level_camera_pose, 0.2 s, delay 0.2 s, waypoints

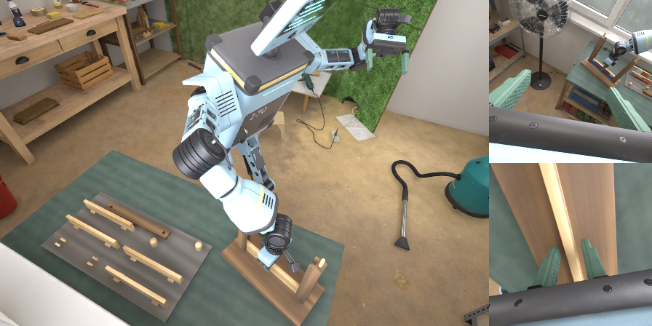R 115 860 383, 0 100 0, -68 -1 -73, 32. L 503 404 872, -11 48 -87, -99 -5 10, 110. Base. Camera 930, 2 71 70, 100 -3 0
R529715346500600500432499427032 L626601468489548413401495510110 B500500500

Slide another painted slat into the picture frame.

R529713346500600499432499427032
